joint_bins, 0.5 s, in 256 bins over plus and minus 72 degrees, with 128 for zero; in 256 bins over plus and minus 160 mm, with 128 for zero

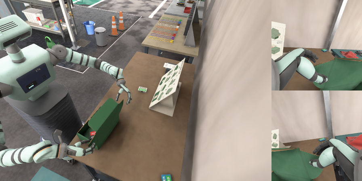R joints 50 41 -18 88 83 -58 70, 649 -144 991, 10 84 -54, 99 -13 0, 19, tips 13 24 105, 18 56 105, 3 55 106. L joints 49 47 -20 88 87 -54 68, 648 171 992, 12 -84 -53, -99 -14 0, 58, tips 13 -4 105, 17 -75 106, 3 -73 105. Torso joints 218. Base. Camera 965 -314 1695, -29 63 -72, 89 46 4

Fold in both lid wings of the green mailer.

128 126 127 127 125 129 129 2 128 134 128 128 121 128 128 121 128 129 126 127 127 125 129 129 134 128 123 128 128 133 128 128 134 128 128 128 128 128
